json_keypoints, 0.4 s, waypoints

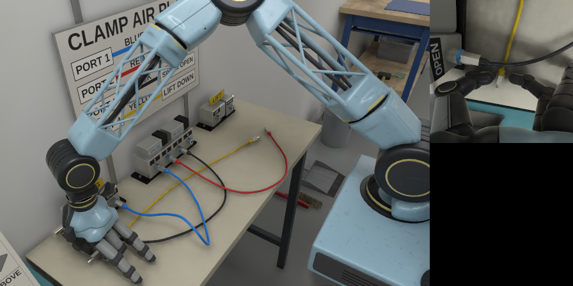R 617 410 7, 1 0 -100, -98 -20 -1, 29, tips 0 -28 158, 30 125 157, 0 25 160, -30 125 157. Camera 90 716 726, 44 -68 -58, -84 -54 0
{"arm": {"points": [615.5, 409.6, 127.4, 641.0, 414.8, 7.7, 592.7, 405.1, 7.2], "thumb": [0.0, -27.8, 157.8], "index": [30.3, 124.8, 156.8], "middle": [0.0, 24.8, 160.3], "ring": [-30.3, 124.7, 156.8]}}

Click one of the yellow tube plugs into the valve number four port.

{"arm": {"points": [615.5, 409.6, 127.5, 634.5, 413.5, 7.7, 599.2, 406.4, 7.3], "thumb": [0.0, -21.7, 158.1], "index": [30.3, 124.7, 156.9], "middle": [0.0, 16.5, 160.3], "ring": [-30.3, 124.5, 157.0]}}
